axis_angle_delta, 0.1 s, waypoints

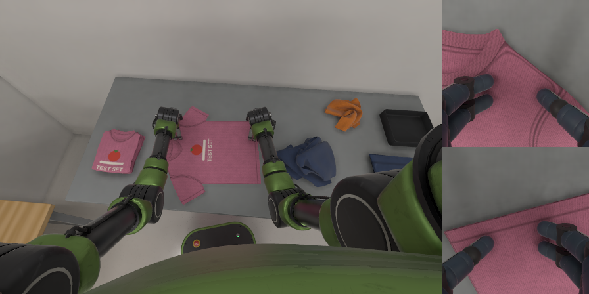R 571 -259 25, 0 0 -100, -93 36 0, 45, tips 0 -31 145, 12 31 147, -12 31 147. L 642 103 25, 0 0 -100, 100 0 0, 45, tips 0 31 146, 12 -30 146, -12 -30 146. Base. Camera 96 -12 902, 43 -8 -90, -18 -98 0

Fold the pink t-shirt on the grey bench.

right position: 0.0 0.0 0.0; gripper: 4.5; thumb: 0.0 0.0 0.0; index: 0.0 0.0 0.0; middle: 0.0 0.0 0.0
left position: 0.0 0.0 0.1; gripper: 4.4; thumb: 0.0 0.0 -0.1; index: 0.0 0.1 0.0; middle: 0.0 0.1 0.0
base: 0.1 -0.1 0.0
